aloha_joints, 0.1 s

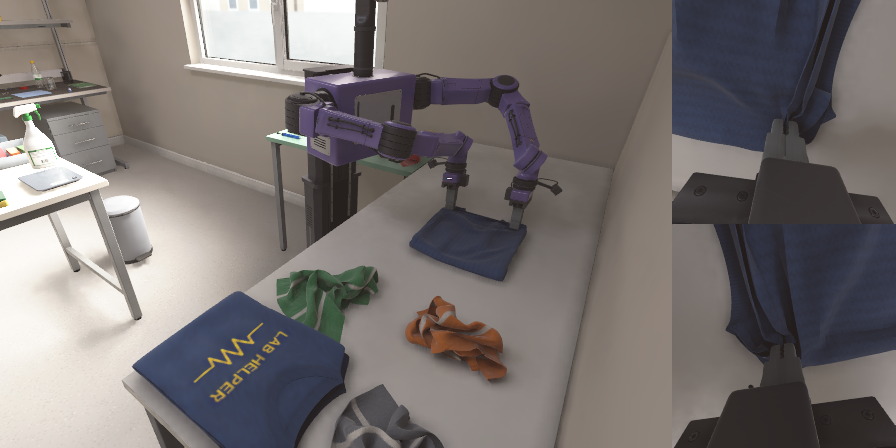R joints 84 -19 74 80 -69 -97 113, 325 183 817, 10 -8 -99, 29 -95 11, 3. L joints 98 52 60 97 -69 -69 -100, 528 249 812, 8 -9 -99, -29 95 -11, 4. Torso joints 730. Base. Camera 995 -837 1416, -68 53 -50, 61 79 0
[1.704, 0.901, 1.045, 1.696, -1.202, -1.199, -1.751, 0.05, 1.467, -0.337, 1.295, 1.390, -1.196, -1.697, 1.981, 0.03, 0.730, 0.000, 0.000, 0.000]

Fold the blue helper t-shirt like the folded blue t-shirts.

[1.701, 0.883, 1.047, 1.686, -1.197, -1.197, -1.753, 0.02, 1.471, -0.326, 1.293, 1.402, -1.195, -1.694, 1.986, 0.02, 0.730, 0.000, 0.000, 0.014]
